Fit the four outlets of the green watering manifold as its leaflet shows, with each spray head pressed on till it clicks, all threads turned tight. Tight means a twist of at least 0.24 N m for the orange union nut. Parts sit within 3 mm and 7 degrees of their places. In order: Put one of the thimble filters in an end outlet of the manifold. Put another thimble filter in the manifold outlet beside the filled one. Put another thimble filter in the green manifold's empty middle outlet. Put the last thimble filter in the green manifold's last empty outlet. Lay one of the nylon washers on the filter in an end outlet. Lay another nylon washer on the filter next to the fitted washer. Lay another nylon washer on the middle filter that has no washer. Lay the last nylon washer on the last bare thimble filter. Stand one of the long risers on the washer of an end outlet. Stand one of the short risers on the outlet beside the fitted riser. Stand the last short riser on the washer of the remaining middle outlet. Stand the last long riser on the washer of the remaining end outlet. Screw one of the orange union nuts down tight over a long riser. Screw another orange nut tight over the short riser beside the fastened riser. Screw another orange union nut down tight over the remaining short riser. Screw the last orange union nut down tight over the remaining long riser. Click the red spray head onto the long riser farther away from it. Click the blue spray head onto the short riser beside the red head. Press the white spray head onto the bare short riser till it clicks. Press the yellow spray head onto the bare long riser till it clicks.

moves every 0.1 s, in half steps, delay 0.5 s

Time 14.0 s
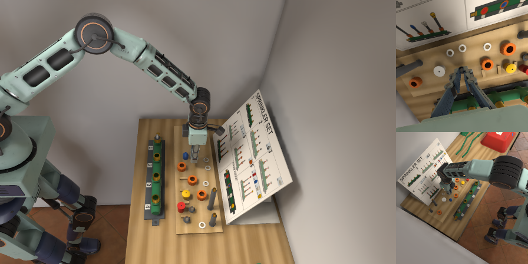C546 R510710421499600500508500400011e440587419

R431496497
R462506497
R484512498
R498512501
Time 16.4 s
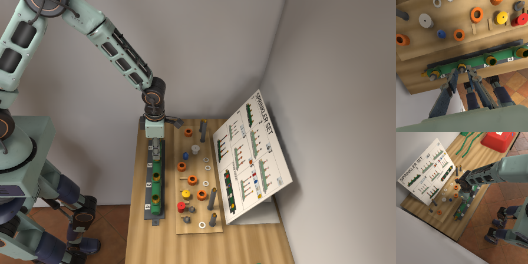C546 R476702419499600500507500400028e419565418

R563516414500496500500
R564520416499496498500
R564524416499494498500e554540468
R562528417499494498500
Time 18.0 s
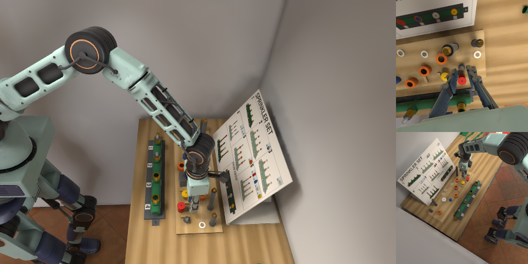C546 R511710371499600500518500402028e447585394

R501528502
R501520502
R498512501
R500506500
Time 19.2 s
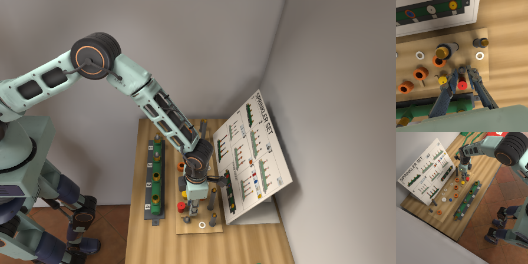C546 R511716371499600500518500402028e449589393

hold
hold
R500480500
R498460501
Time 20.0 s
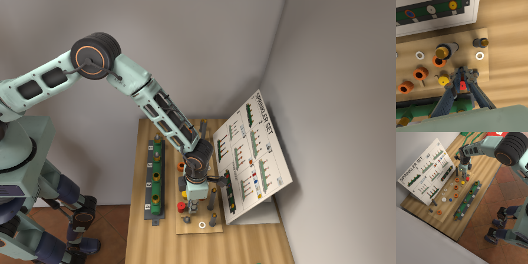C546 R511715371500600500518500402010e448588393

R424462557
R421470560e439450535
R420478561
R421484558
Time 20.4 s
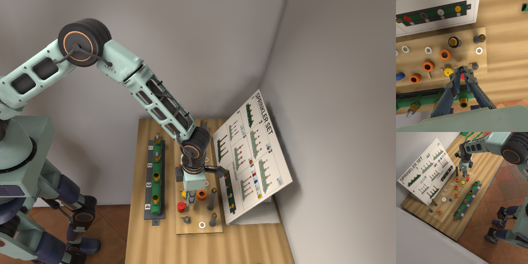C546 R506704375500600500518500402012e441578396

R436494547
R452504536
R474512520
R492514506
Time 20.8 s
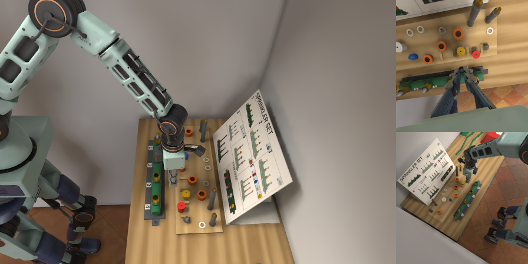C546 R491698386501600500518500402011e431568401

R500510500
R500506500
hold
hold
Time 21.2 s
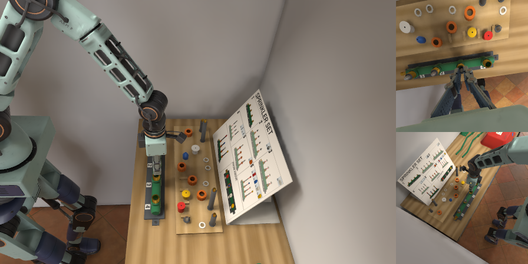C546 R478697396500600500518500402010e421562405

hold
R501510502
R501518502
R501520502
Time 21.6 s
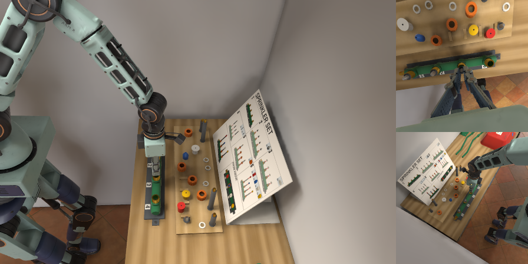C546 R478699396499600500518500402010e421562406

R500514500
R500508500
R500504500
R500502500
hold
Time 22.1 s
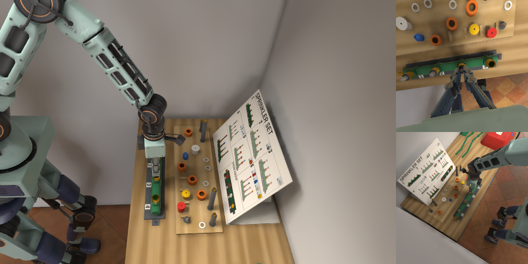C546 R478701397499600500518500402010e423563406

hold
R500502500500500500517
R500498500
R500484500
R503468497500502500500
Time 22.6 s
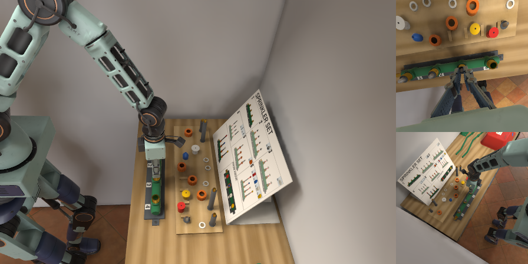C546 R478703397499600500518500402010e424564406

R514468483500508500500
R531476465500516500500
R547492443500526500500
R560508426500534500500
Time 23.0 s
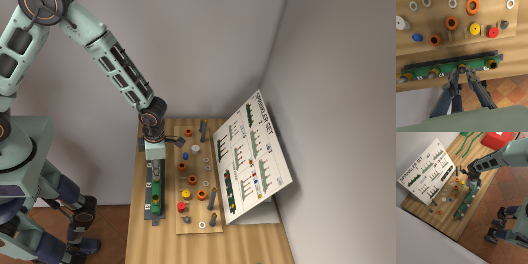C546 R478703397499600500518500402027e424564406

R566520421500538500500
R568526421500538500500e563552484
R564530422500536500500
R562534426499536498500
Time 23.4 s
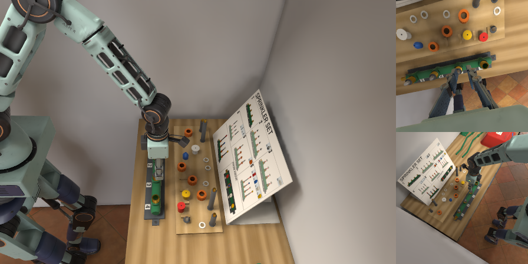C546 R482697391500600500509500400027e422563405

R551536437499530498500
R536532456499520498500
R521524478499510498500
R508518492499504498500
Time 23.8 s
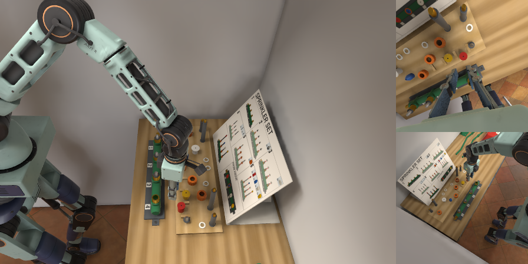C546 R496701374499600500481500402027e434572400

R500512500
hold
R501500502499500498500
hold
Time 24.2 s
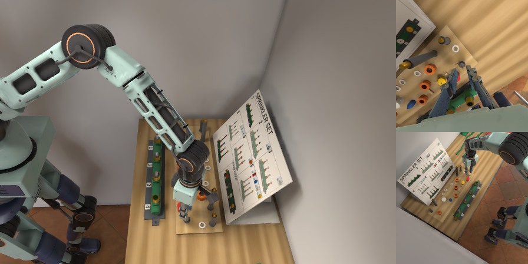C546 R506708362498600500462500407027e445583395

hold
hold
R500516500
R500528500
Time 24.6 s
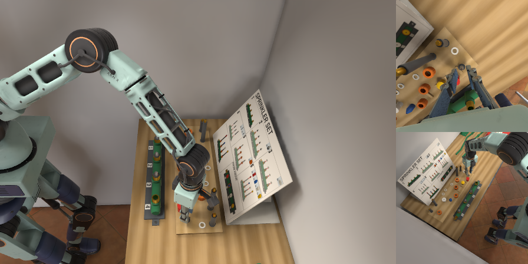C546 R507710362499600500461500408027e447585394

R502528499
R502520499
R501512502
R500506500
hold
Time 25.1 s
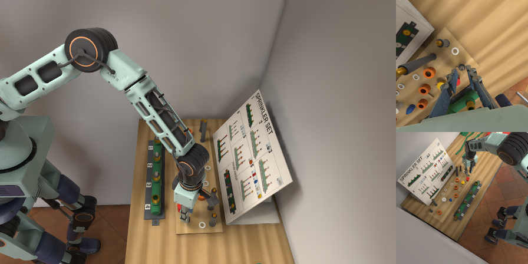C546 R507711362499600500461500408028e447586394

hold
R500500500500500500472
hold
hold
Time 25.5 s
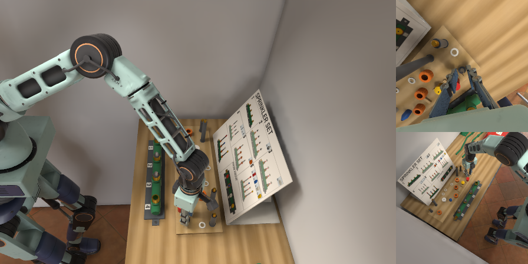C546 R507716362499600500461500408027e449589394

hold
hold
hold
hold
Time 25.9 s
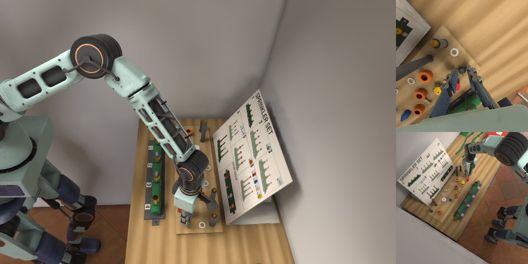C546 R507716362499600500461500408026e449589394

hold
R498482501
R496462502
R482442510
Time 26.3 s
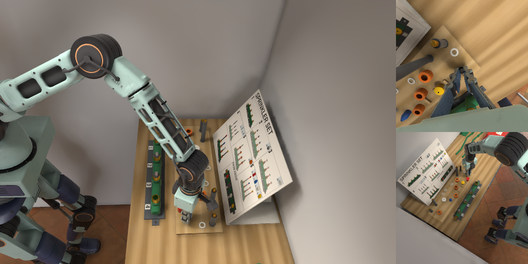C546 R507716362499600500461500408011e449589394

R463436516
R443436525
R428448531
R420462537e438444527
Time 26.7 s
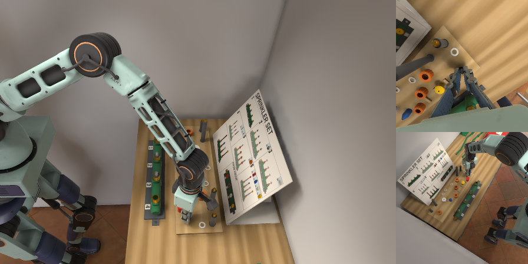C546 R507714362500600500461500408011e448588394

R417474536
R431490532
R452504521
R476514510
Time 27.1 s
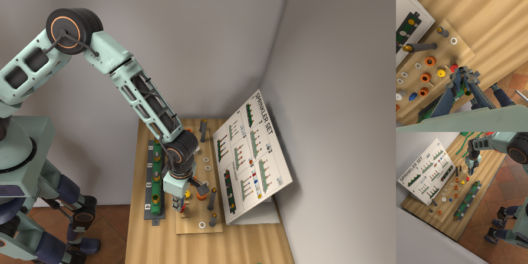C546 R495699367501600500461500408011e436572398

R493514503
R498510501
R500504500
R500502500
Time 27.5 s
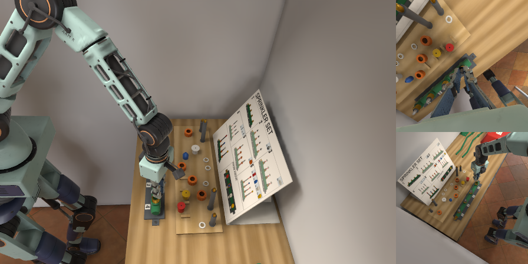C546 R481696373500600500461500408011e426565401

hold
hold
hold
R500510500
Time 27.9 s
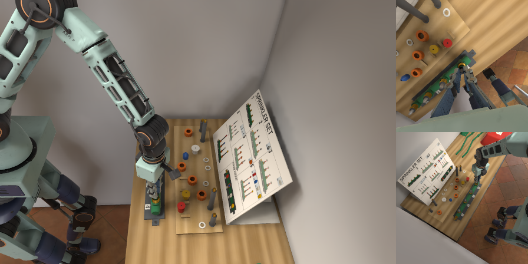C546 R480699374499600500461500408011e426565401

R502518499
R502518499
R500514500
R500510500
hold
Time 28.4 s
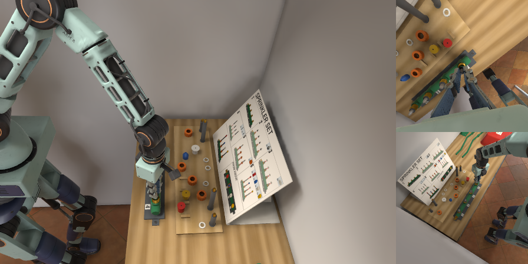C546 R479699374499600500461500408011e426565401

hold
R500500500500500500517
hold
hold
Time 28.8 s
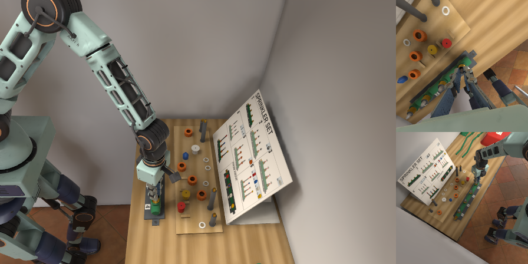C546 R480702374499600500461500408011e429567401

hold
R500498500500500500505
R500484500
R502470504
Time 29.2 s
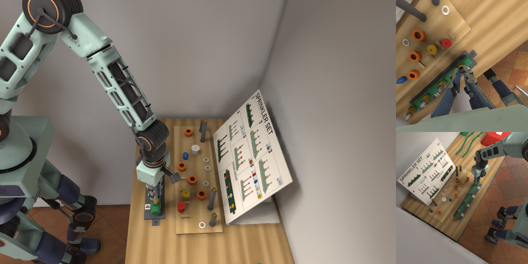C546 R480703374499600500461500408013e429567401

R515468520500502500500
R531478537500506500500
R550490559500510500500
R561500576500512500500
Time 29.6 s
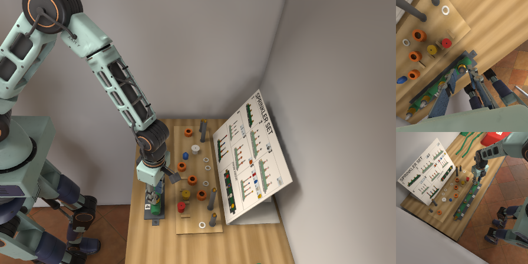C546 R480702374499600500461500408033e429567401

R566506583500514500500
R566512583500514500500
R567516580500514500500e530552548
R567518580500514500500
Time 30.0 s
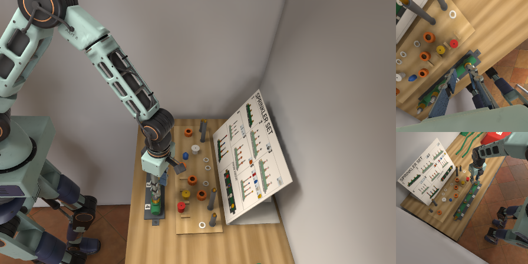C546 R485697380500600500458500409033e426565403

R565520581501512497500
R565522581501512497500
R565524581501512497500
R564528577501512497500
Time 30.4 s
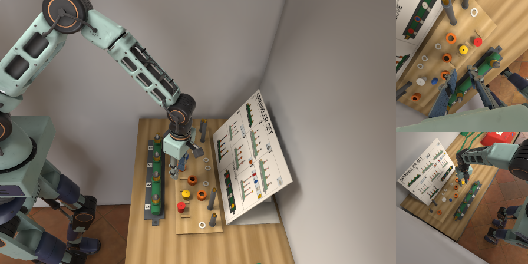C546 R499698397499600500449499414033e431573413

R554528564502512499500
R539526546502508499500
R524522525501504497500
R511516510
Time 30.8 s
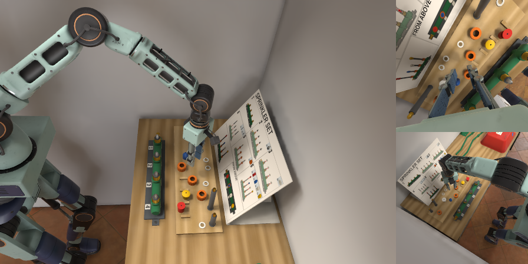C546 R515703417499600499440498420033e440590423

R503510501
R502506499
hold
hold
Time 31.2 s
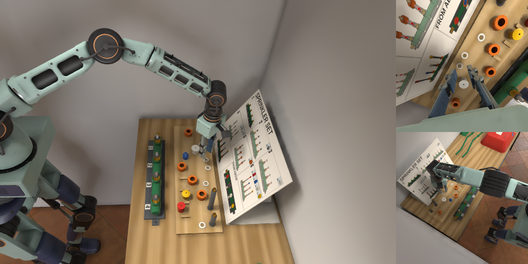C546 R524709428498600499435498424033e445603426

hold
hold
R499512498
R499524498
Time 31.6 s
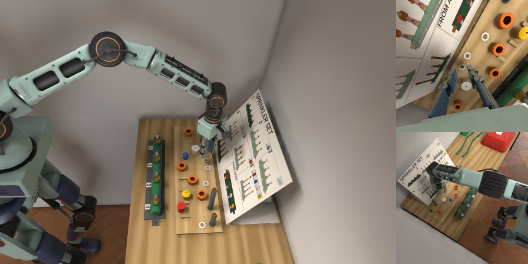C546 R525711428499600499435499424033e446604426

R499536498
R500538500
R500530500
R500518500
R500508500
hold
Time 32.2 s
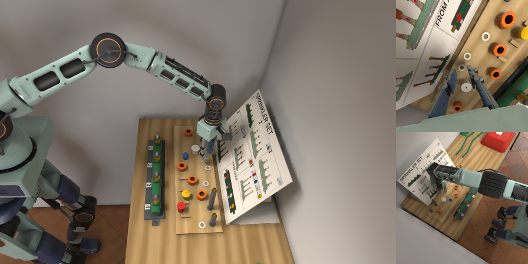C546 R525713428499600499435499424033e446605426

R500506500
hold
R499506498500500500490
R499506498500500500490
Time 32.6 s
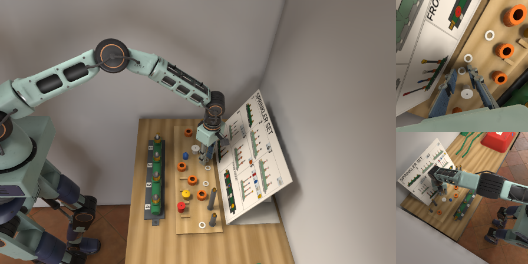C546 R525719428499600499435499424033e448608426

R500506500501500502490
R500506500501500502494
hold
hold
hold
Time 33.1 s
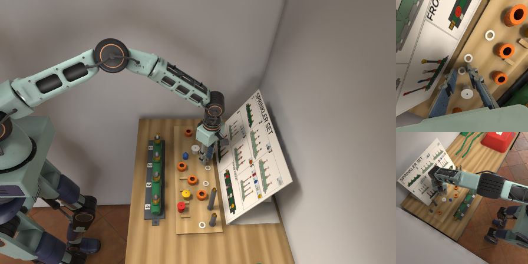C546 R525719428500600500435500424032e447608426

hold
R500484500
R498466501
R492456501e482470510
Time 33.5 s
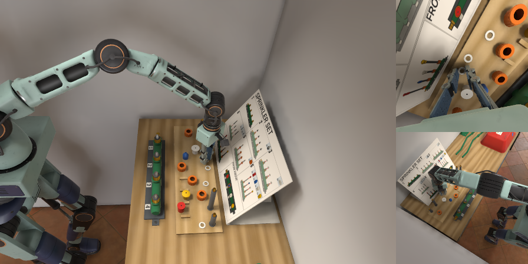C546 R525719427499600500435500424021e448608425

R480458504
R454458513
R428458520
R411458525
R406462525
